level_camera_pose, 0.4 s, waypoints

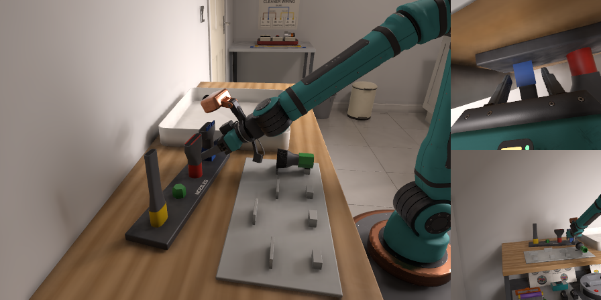R -55 414 810, -79 56 26, -31 -1 -95, 62. Camera 460, -1 46 89, 100 1 0
R486604453421556526469499405062

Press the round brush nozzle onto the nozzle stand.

R490601451424560525470500405062
